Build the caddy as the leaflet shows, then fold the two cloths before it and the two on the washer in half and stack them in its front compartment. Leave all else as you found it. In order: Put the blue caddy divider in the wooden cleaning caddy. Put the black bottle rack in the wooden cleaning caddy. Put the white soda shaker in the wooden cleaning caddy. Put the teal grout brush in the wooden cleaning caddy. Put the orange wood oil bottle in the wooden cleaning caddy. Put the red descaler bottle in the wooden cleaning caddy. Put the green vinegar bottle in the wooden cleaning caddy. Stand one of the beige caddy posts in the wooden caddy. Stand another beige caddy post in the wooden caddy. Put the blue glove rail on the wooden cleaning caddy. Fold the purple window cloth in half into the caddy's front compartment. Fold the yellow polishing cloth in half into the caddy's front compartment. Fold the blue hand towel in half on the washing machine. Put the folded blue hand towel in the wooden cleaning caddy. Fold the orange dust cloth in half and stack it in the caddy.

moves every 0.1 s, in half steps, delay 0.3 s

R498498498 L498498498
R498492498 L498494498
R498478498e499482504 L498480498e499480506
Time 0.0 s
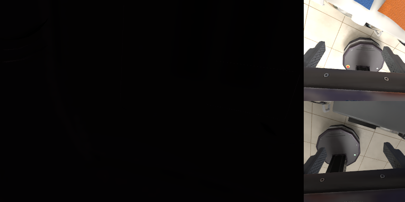C520 R586581340500600500595500470110e634486290 L507592407500600500595500470110e478554328

R498462498e499464504 L498462498e499462506
R498454498e499458504 L498452498e501454506
R498498498e499498504 L498498498e497494506
Re499520504 Le497516506
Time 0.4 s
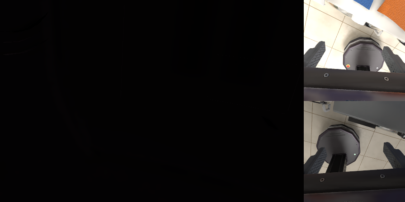C520 R586578340500600500595500470110e634485290 L507589408500600500595500470110e478552328

hold
hold
hold
L495498495
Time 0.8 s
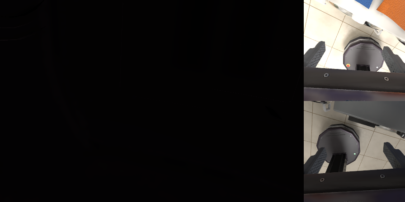C520 R586577340500600500595500470110e634483290 L507588408500600500595500470110e478550328

L493498495500494500500
L491498493500488500495
L487498490500484500500
L482498488500478500491
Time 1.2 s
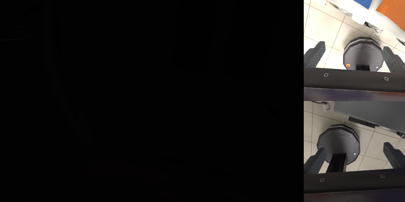C520 R586576340500600500595500470110e634482290 L507588407500600500595500470110e478550328

L480496484500472500500
L498498498500500500490
hold
hold
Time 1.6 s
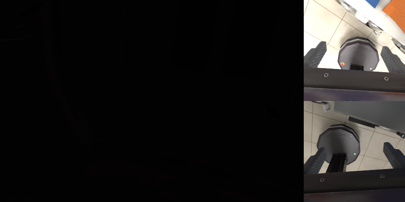C520 R586576340500600500595500470110e634482290 L504587406500600500599500485101e478551326

hold
hold
hold
L496500497500498500500
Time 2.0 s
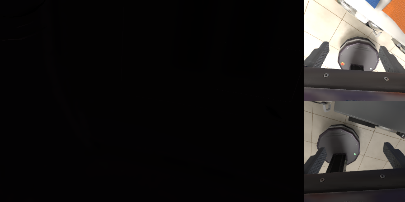C520 R586576340500600500595500470110e634482290 L505587406499600500598500482096e477551326

L487502496500490500500
L477506491498474500500
L462510487498458502500
L449512482499442504500
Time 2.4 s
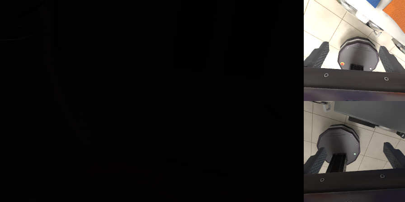C520 R586576340500600500595500470110e634482290 L504588406499600499599501485096e477551325

L442514475499430504500e456518475
L435514468499420504500e447520469
L433514462501412506500e447518463
L434510458503406506500e446516461
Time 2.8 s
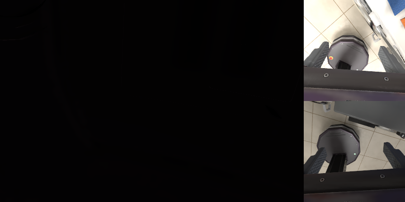C520 R586576340500600500595500470110e634482290 L496590403498600497598503521096e473554322

L438506456503406504500e444512459
L441504451504406501500e444508457
L449500450504410501500e446504457
L455498451504418499500e450500460
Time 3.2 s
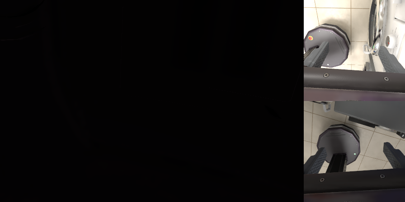C520 R586576340500600500595500470110e634482290 L480593393496600496554505584096e458559310

L464496456504428499500e455498466
L473496461504438499500e460496471
L479496466504450497500e467494476
L484496474502462498500e476496483
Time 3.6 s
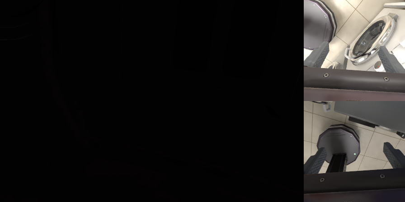C520 R586576340500600500595500470110e634482290 L470593383498600498492502600096e447559300

L490496483502476500500e487498492
Le494500499
hold
hold
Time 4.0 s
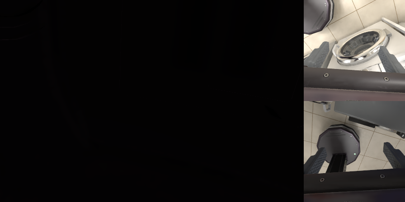C520 R586576340500600500595500470110e634482290 L467592378500600500464500593096e441558296

hold
hold
hold
L497498496
hold
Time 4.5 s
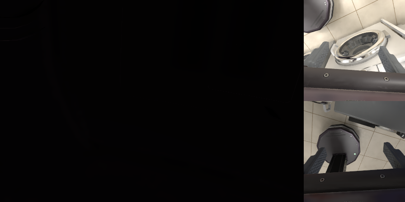C520 R586576340500600500595500470110e634482290 L466592377500600500462500593096e441558295

L497498496
hold
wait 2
R498492498e498494502 L498494498e503494506
R498478498e498480502 L498480498e503480506
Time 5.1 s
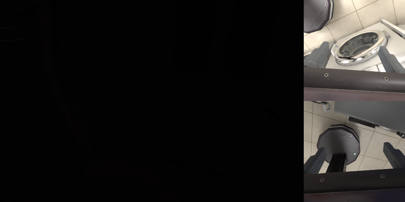C520 R586576340500600500595500470110e634482290 L466592377500600500463500593096e440558295

R500466498e498466502 L500466498e503466506
R500460498e498460502 L500460498e503460504
R498466498e499466504 L498466498e504464503
R498480498e499480504 L498480498e504480503
Le503494506
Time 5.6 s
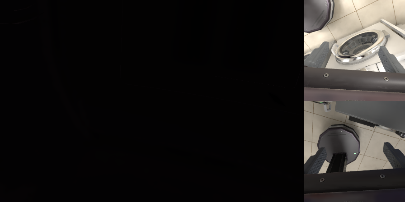C520 R586572340500600500595500470110e634478290 L466587377500600500463500593096e440554295

hold
hold
hold
hold
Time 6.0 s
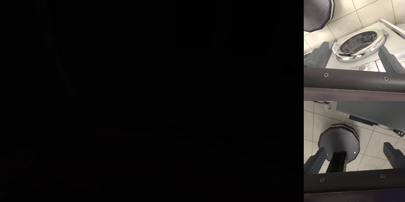C520 R586567340500600500595500470110e634473290 L466583377500600500462500593096e441548295

B500501499
B500504497
B501509494
B502514492
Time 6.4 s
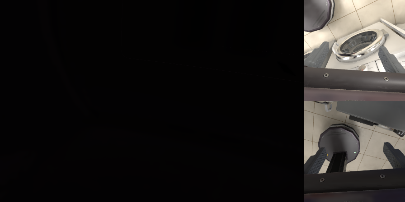C520 R586567340500600500595500470110e634473290 L466583377500600500463500593096e440549295

B502518489
L496502501500498498500 B502522486
L498500498 B503526483
L497498496500500500500 B504530481
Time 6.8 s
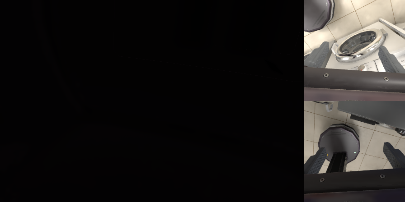C520 R584567340500600500595500468110e631473290 L465582379499600500464499593096e438549297

B504534479
B504537476
L496500501 B505541474
B506545472
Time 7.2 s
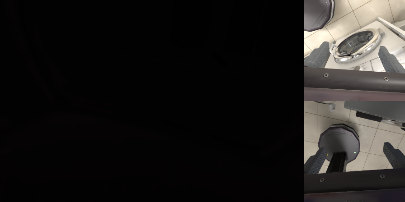C520 R576567341500600500593500463110e621473288 L460583386500600500469500595096e429549305

B506548470
B507550467
B507553465
B508556464
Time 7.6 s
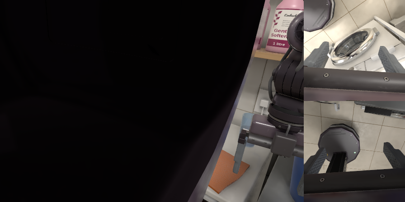C520 R565567343500600500589500455110e606473286 L453583398500600500477500597096e416549319

B508559463
B508561461
B508562460
B509564459
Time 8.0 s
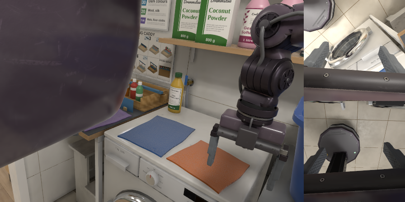C520 R549567347500600500583500444110e581473286 L445582416500600500490500599096e397549345

B509565458
B509566458
B509567457
B510568456
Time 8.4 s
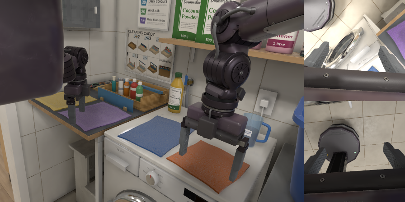C520 R535567353500600500576500435110e563473288 L439583433500600500501500600096e385549364

B510568456
B510568457
B509568457
B509567457
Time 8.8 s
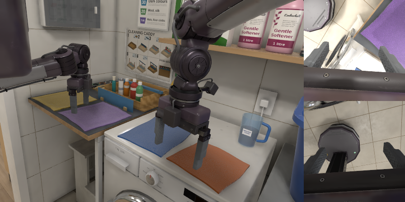C520 R520567362500600500567500425110e538473294 L435583454500600500514500599096e373549393

B509566458
B509565459
B509563459
B509561460
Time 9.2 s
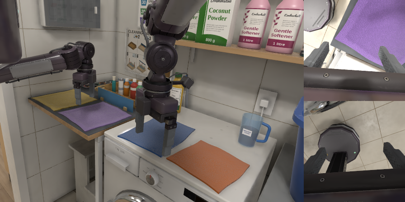C520 R505567373500600500556500417110e515473303 L434583476500600500528500596096e364549424

B508560462
B507558463
B507555464
B507553466
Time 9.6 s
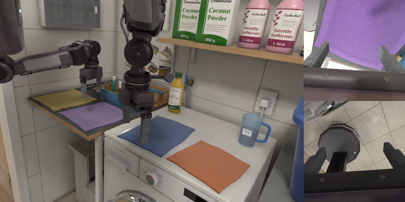C520 R492567386500600500544500410110e489473318 L436583499500600500541500591096e359549461

B507550468
B506547470
B505543473
B505540475
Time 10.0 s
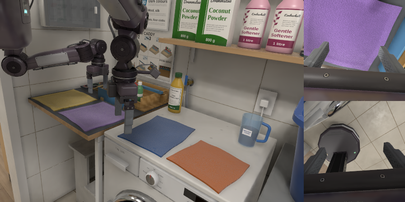C520 R484567396500600500535500406110e477473327 L439583513500600500549500587096e359549480

B505536477
B504533479
B503529481
B503525484
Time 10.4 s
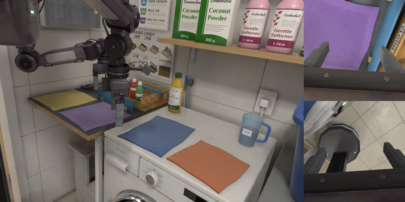C520 R478567406500600500527500404110e464473338 L444583527500600500556500583096e361549500

B502520487
B501516490
B501512492
B501508495
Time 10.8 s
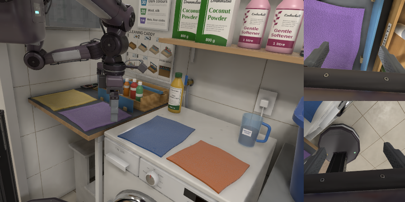C520 R475567413500600500521500402110e455473347 L447583536500600500561500579096e363549516

hold
hold
hold
hold
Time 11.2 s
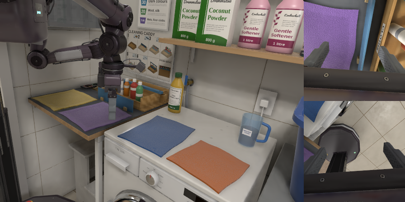C520 R474567415500600500520500402110e453473349 L448583538500600500563500578096e364549520

hold
hold
L501504506500500500491
L505508507500500500472
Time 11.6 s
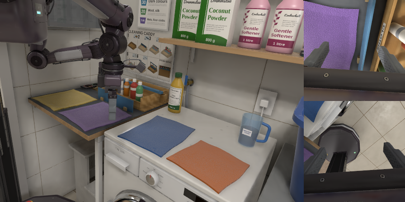C520 R474567414500600500520500402110e453473349 L448583537500600500563500578096e364549520

L511510511
L516516514500500500460
L518522516500502500460
L516526516500502500460
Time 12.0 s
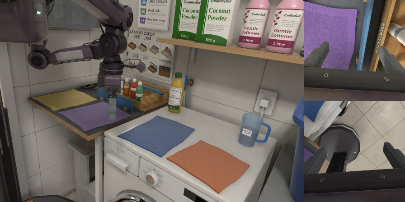C520 R474567415500600500520500402110e453473349 L449584539500600500563500578096e364549520

L514530514500500498466
L509534509500500498479
L503536506
L498534502
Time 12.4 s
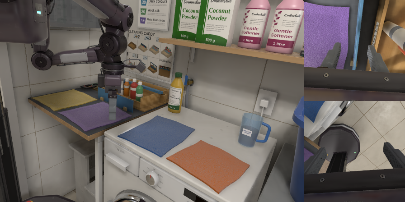C520 R474567415500600500520500402110e453473349 L454589542500600500563500577044e369549518

L498528500
L498522500
L498516500
L498510500
